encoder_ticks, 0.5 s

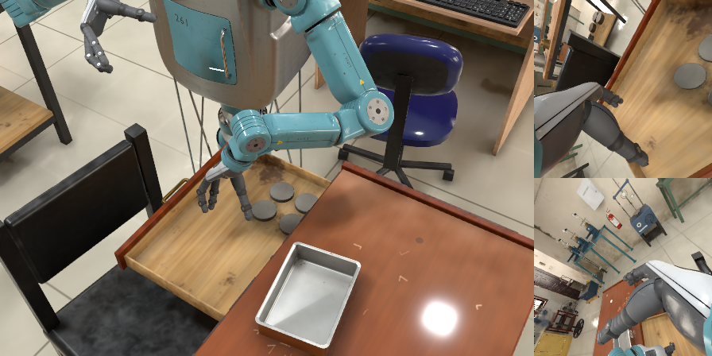R joints 88 16 -60 124 -142 74 -27, 455 117 539, 12 98 -14, 93 -16 -33, 96, tips 15 -12 123, 21 106 124, 4 106 125. L joints 18 45 -17 121 56 -84 -63, 419 271 136, 31 29 -90, -1 95 31, 96, tips 15 12 123, 21 -104 125, 4 -107 125. Torso joints 266. Camera 1043 832 1110, -56 -40 -72, -56 83 -3
3055,2233,1366,3457,430,2892,1744,96,15,-12,123,21,106,124,4,106,125,2249,2559,1855,3423,2687,1092,1333,96,15,12,123,21,-104,125,4,-107,125,266

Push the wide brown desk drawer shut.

3056,2233,1367,3457,431,2892,1744,96,15,-12,123,21,106,124,4,106,125,2298,2358,1620,3508,2421,944,1540,96,15,12,123,21,-106,125,4,-106,125,266
